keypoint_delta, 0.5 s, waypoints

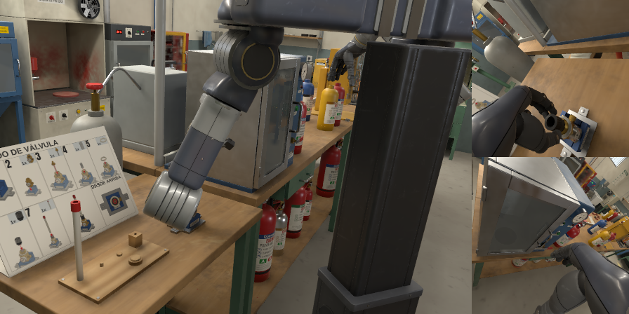R 367 142 1316, 0 100 0, -36 0 93, 96, tips 15 -12 123, 21 106 124, 4 106 125, -13 107 122, -28 104 102. L -110 479 1072, 0 100 0, 45 0 -89, 23, tips 15 -28 125, 24 -67 125, 6 -65 126, -10 -40 66, -21 -39 59. Base. Camera 596, 2 32 95, 100 -8 0

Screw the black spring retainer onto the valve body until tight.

R500500500500500499500500499 L501502500483499514516499485t502478493i499510497m499511496r500500497l500500498
